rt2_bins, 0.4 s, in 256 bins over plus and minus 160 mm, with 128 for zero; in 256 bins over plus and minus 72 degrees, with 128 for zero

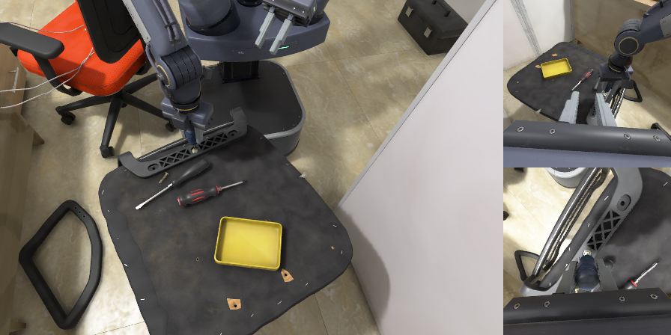R 448 -272 624, 0 0 -100, 58 82 0, 30. L 399 -77 837, 56 -59 -57, -73 -69 0, 26. Camera 943 -277 1275, -48 17 -86, 25 97 6

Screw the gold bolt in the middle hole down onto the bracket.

0 127 128 123 128 128 172 255 128 128 128 128 128 128 194
